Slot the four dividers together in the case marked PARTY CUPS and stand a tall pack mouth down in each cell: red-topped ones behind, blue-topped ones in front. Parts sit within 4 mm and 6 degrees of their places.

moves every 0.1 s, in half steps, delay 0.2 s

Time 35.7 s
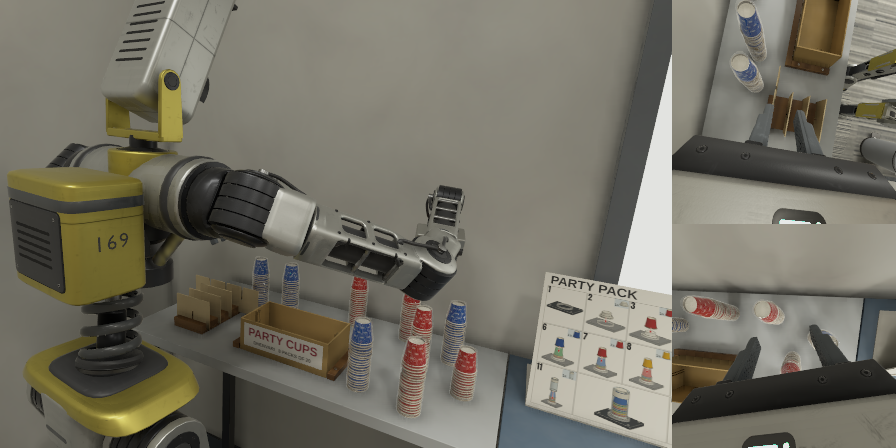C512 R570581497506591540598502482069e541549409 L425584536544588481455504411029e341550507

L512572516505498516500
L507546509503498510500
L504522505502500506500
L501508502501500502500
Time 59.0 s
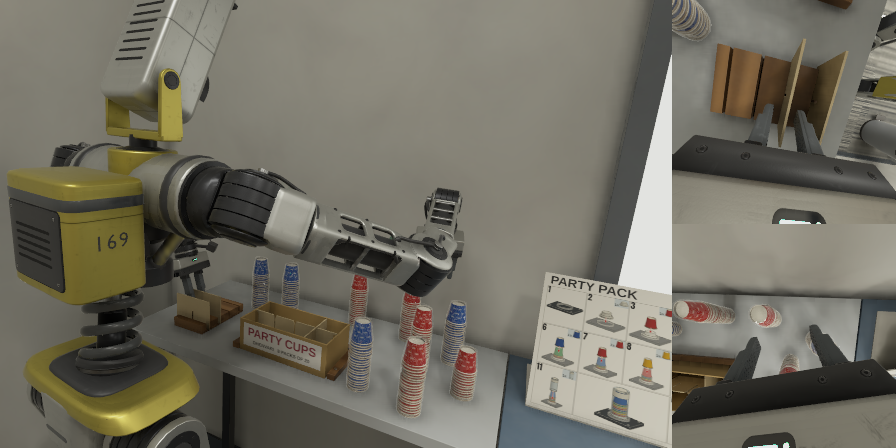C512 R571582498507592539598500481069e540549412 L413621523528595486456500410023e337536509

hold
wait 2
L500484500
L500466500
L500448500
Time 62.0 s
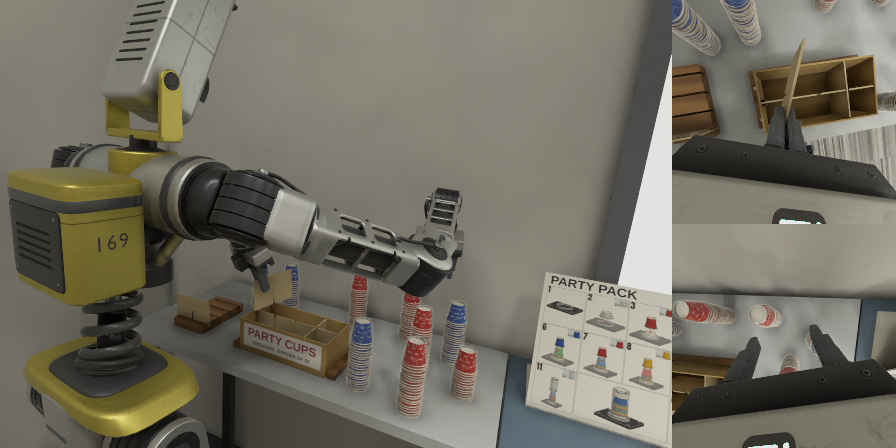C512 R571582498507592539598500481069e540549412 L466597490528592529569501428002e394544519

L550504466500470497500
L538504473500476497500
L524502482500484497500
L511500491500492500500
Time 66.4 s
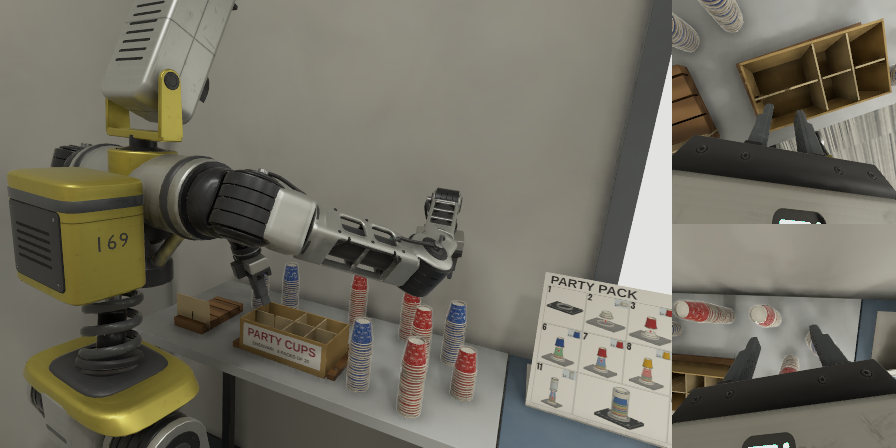C512 R571582498507592539598500481069e540549412 L460603490527595515549500413030e381544521

L430500531500538500500e401470493
L429500532500538500500
L429500532500538500500
L429500529501538502500
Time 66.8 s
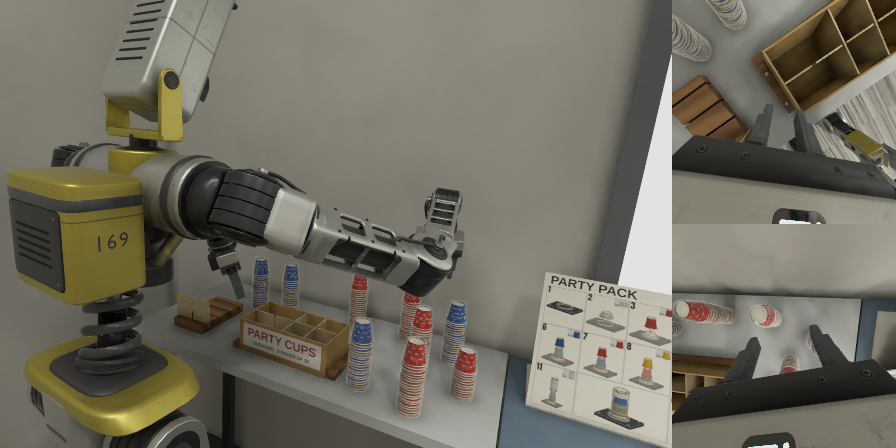C512 R571582498507592539598500481069e540549412 L445603497531595507522500403030e359537519

L429500529501538502500
L428500531500538500500
L427500533500538500500
L429500532500540500500
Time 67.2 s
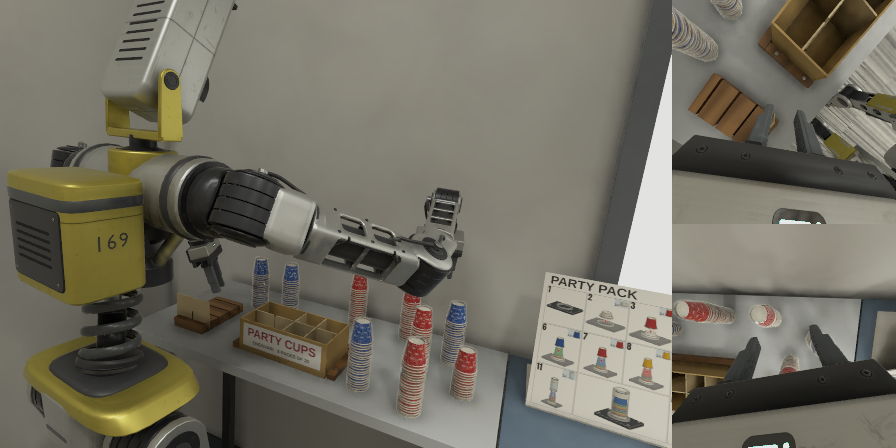C512 R571582498507592539598500481069e540549412 L429603503531595498494500400030e340532512

L432498530500538500500
L435498527500534500500
L449500522501528502500
L465502514501520502500
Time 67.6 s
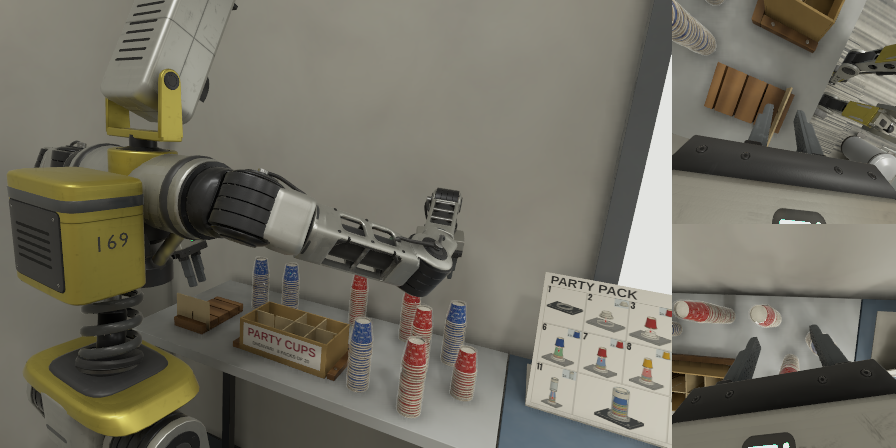C512 R571582498507592539598500481069e540549412 L416602509530595491470500405030e330530505

L483502508
hold
hold
hold
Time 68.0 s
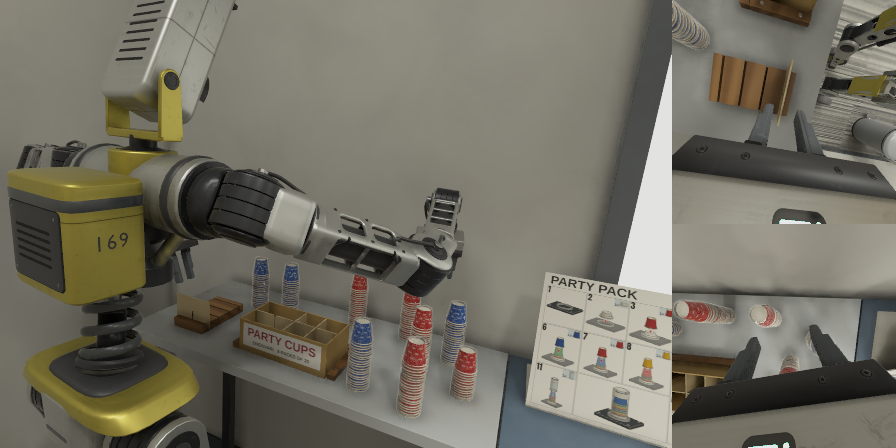C512 R571582498507592539598500481069e540549412 L408602513528595487457500410030e326529500

L502514499
L503530500
L503548500498500501500
L501558502
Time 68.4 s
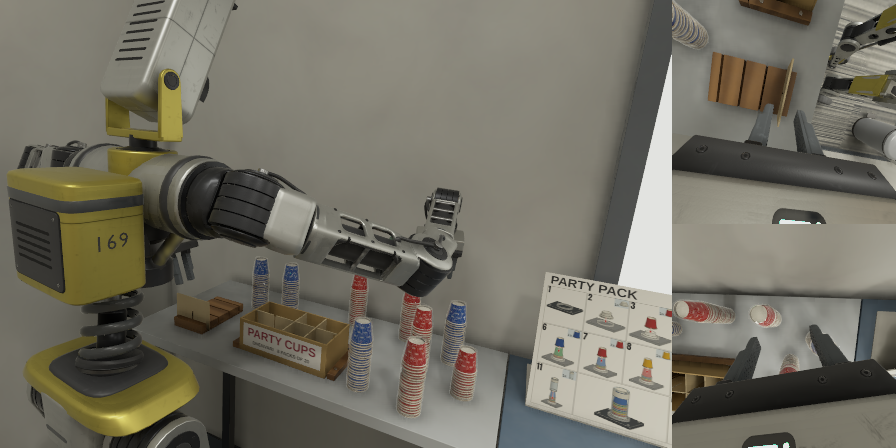C512 R571582498507592539598500481069e540549412 L408605513528595487457500410030e326529501

L500558500
L500548500e515506513
L500536500
L501526502
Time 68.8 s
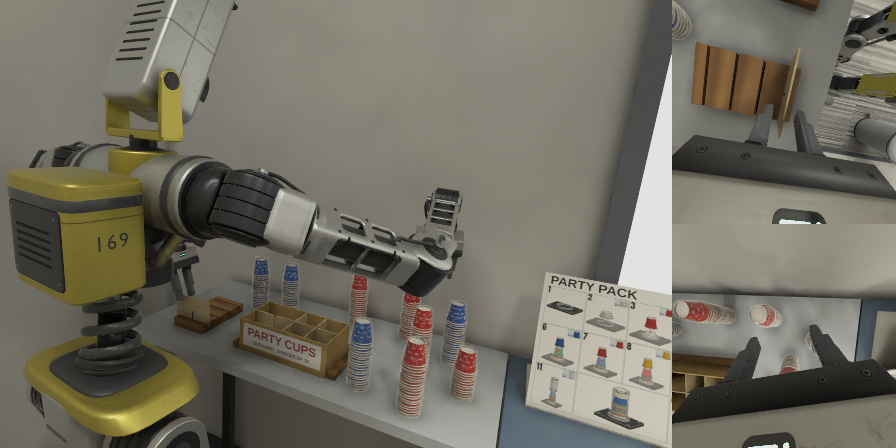C512 R571582498507592539598500481069e540549412 L408618513527595486456499410030e331532505

L500516500
hold
hold
L500500500500500500470
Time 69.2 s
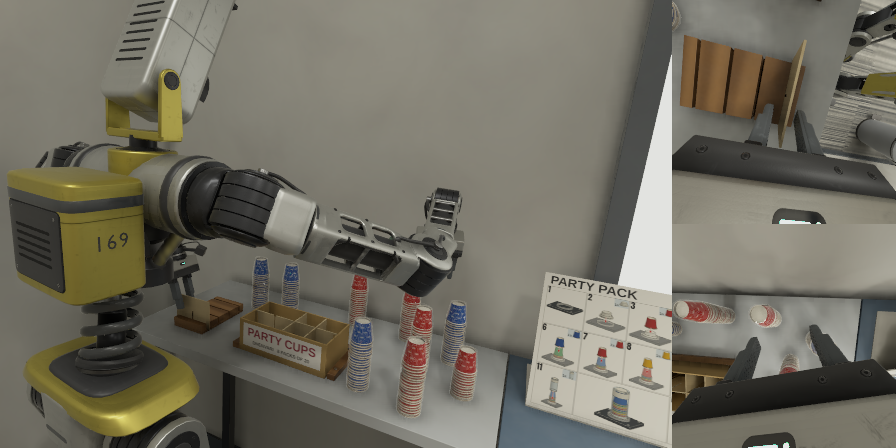C512 R571582498507592539598500481069e540549412 L408621513527595486457499410030e332533506

hold
hold
hold
hold
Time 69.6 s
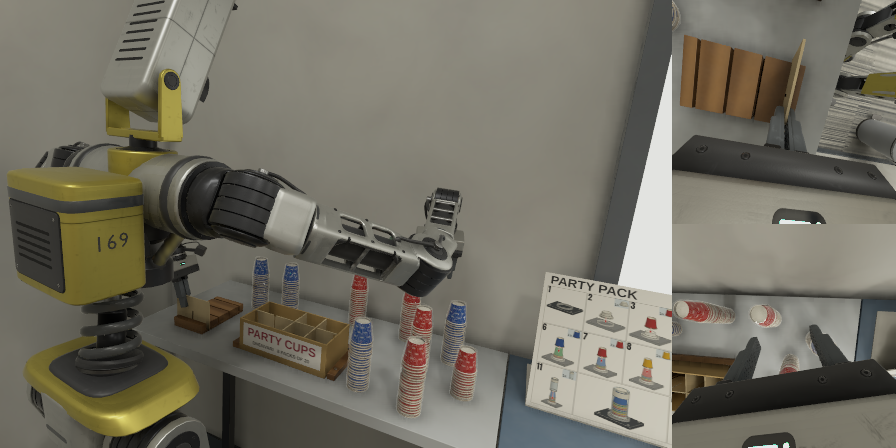C512 R571582498507592539598500481069e540549412 L408621513527595486456500410002e332533506

hold
L500484500
L500466500
L500448500
L500434500
L500416500
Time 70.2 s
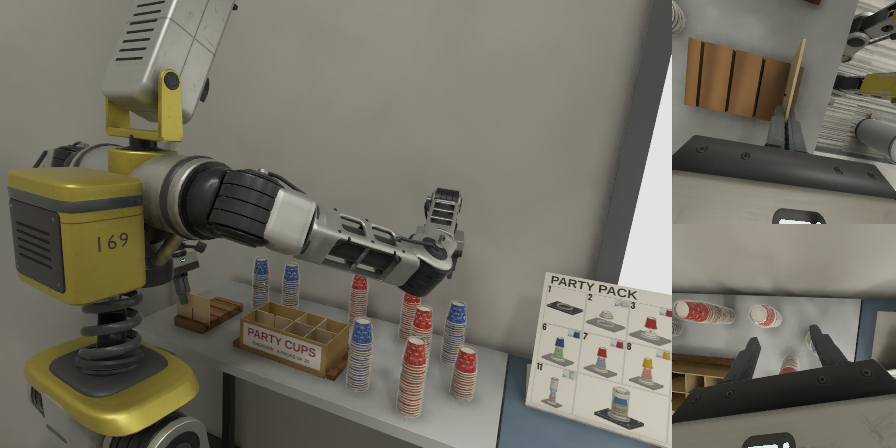C512 R571582498507592539598500481069e540549412 L408616513527595486457500410002e330531504

L502408499500496500500
L508426497499482498500
L516450495500470497500
L530472490500464497500
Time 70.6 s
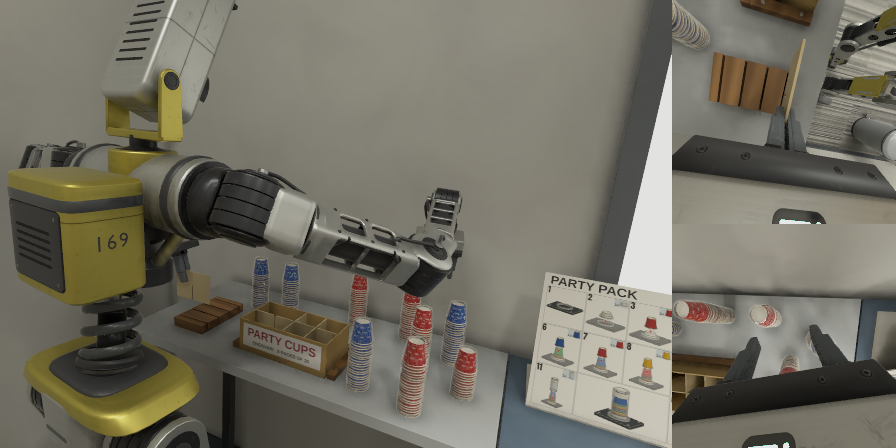C512 R571582498507592539598500481069e540549412 L408598513528595488459500409002e325528500

L542488483500464497500
L551500478500464497500
L554504478502464496500
L556504477502464496500
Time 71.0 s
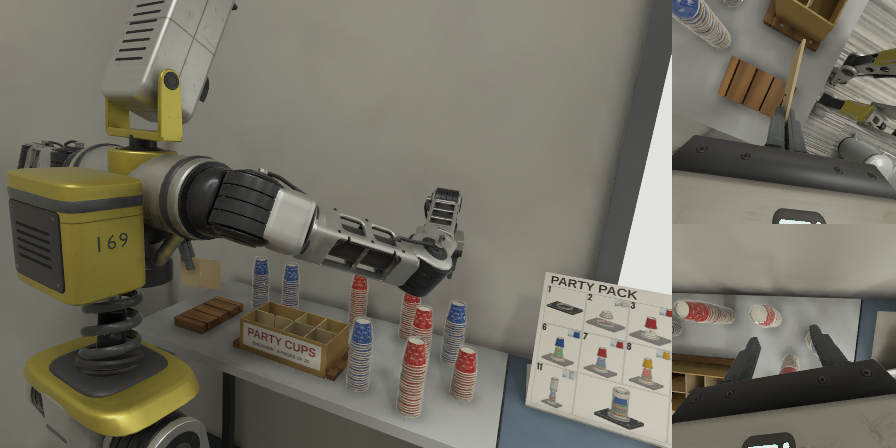C512 R571582498507592539598500481069e540549412 L415593510532595496484501401002e329528503

L554504476502464496500e553504540
L553504477500464497500
L553504477500462497500
L554504476499462496500
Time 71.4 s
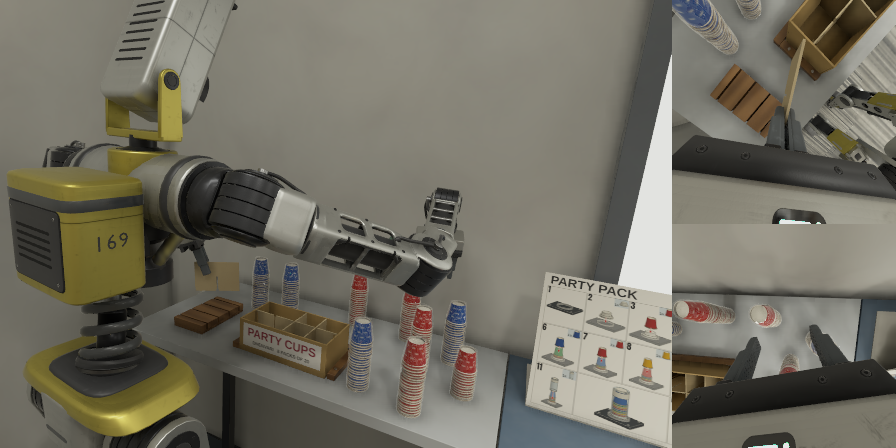C512 R571582498507592539598500481069e540548412 L427594505534594506511503401002e340529512

L554504476502464496500
L553504477502464496500
L553504477500462497500
L552504475500462497500e593520519
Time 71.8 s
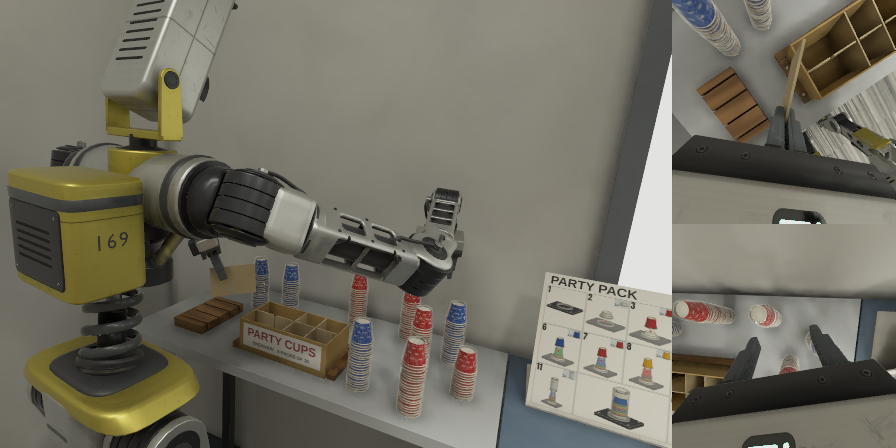C512 R571582498507592539598500481069e540548412 L439595500534593516537503407002e357535519

L552504475500464497500
L553504477502464496500
L551504478502464496500
L550504476500464497500
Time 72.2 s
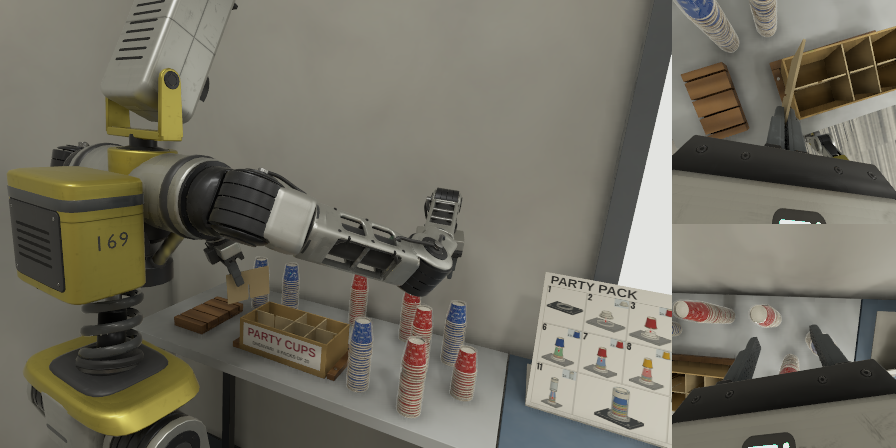C512 R571582498507592539598500481069e540549412 L449596496530592524559502419002e372538521

L552504475500464497500
L550504476502466496500
L544504479502468496500
L532504483500476497500
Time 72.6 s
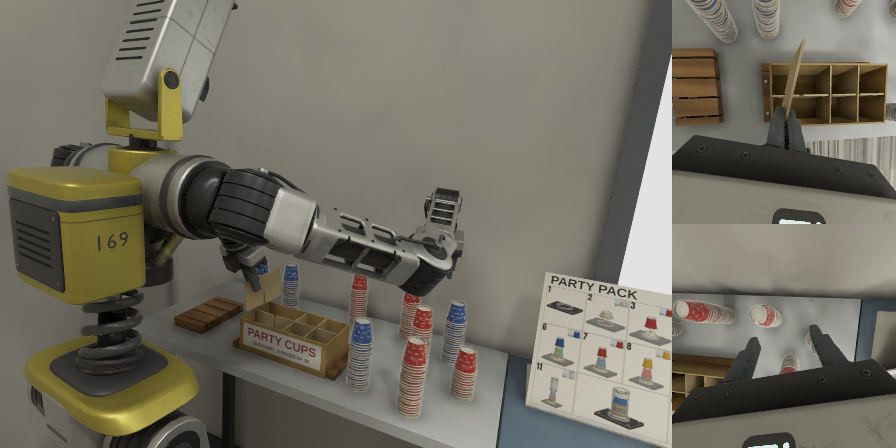C512 R571582498507592539598500481069e540548412 L462597490524591534580501441002e396545518

L521502488499484498500e536500487
L511500494e518498494
L503500498500498500500e506500498
hold
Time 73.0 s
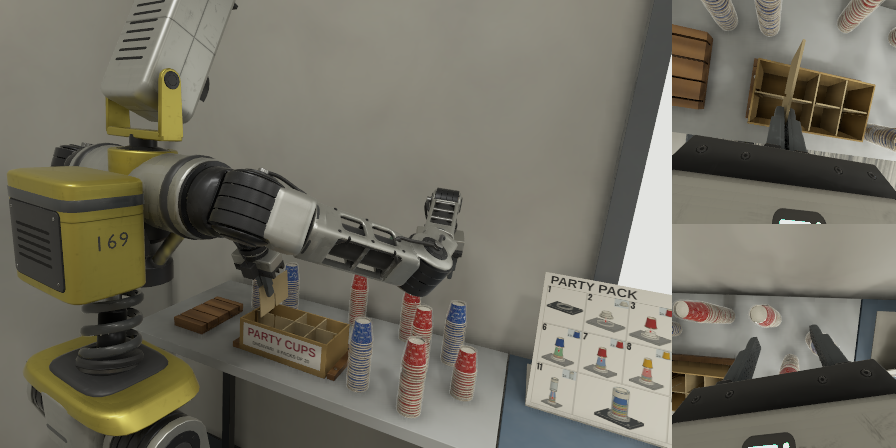C512 R571582498507592539598500481069e540549412 L468598487520591537589500454002e404547515

hold
L501510502
L500520503
L498522501
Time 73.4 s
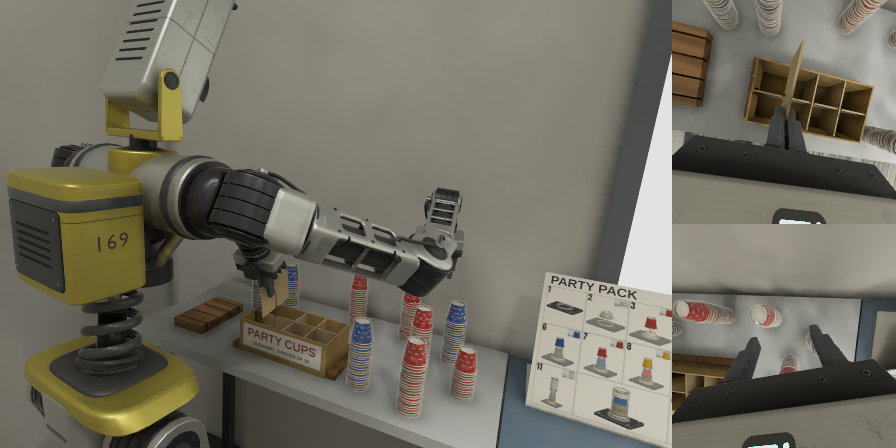C512 R571582498507592539598500481069e540549412 L468598487519591538589500455002e405547515

L498520497
L498520497
L499522496497500502500
L501528502491500505500
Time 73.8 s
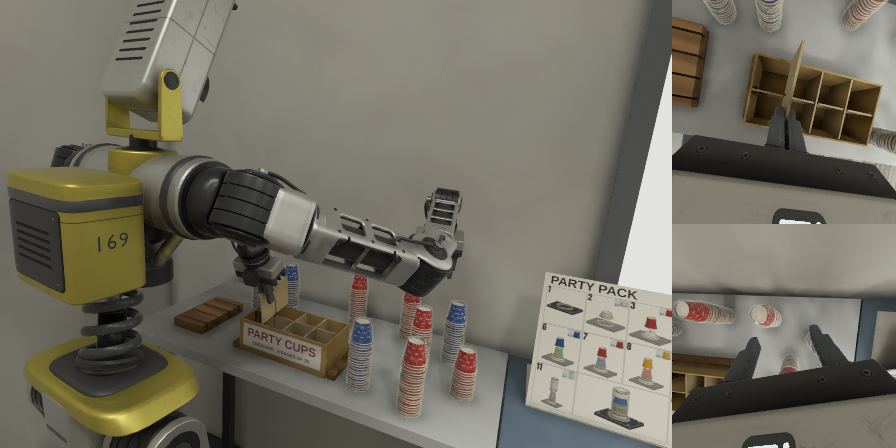C512 R571582498507592539598500481069e540549412 L468602487519591538589500455002e404549515

L504534505488500507500
L502538506488500507500
L501544504489500506500
L500548503
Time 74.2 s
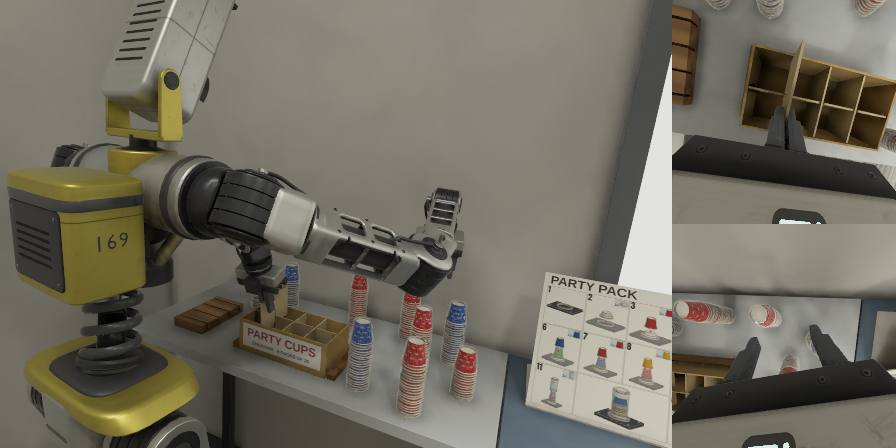C512 R571582498507592539598500481069e540549412 L468610487515594531589500455002e403552514

L501548502
L500540500
L500528500
L500518500
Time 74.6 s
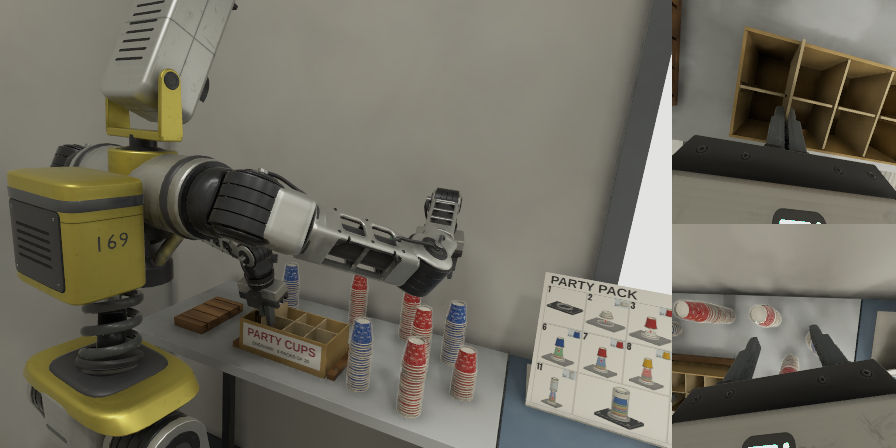C512 R571582498507592539598500481069e540549412 L468620488514595528589501455002e402557512

L500510500
hold
hold
L500502500500500500528
hold
